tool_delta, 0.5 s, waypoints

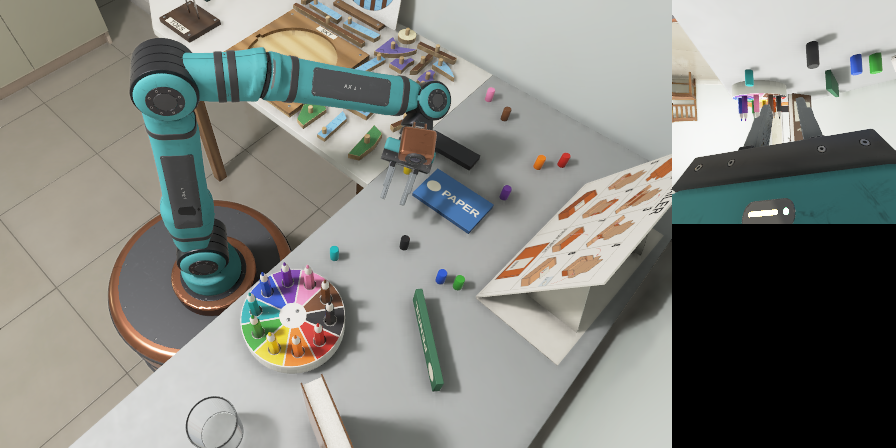R 122 915 663, -33 54 -77, 94 14 -30, 34. Base. Camera 1027, -1 84 54, 100 1 0

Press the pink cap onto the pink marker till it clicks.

R611571324478543473500 B500500500
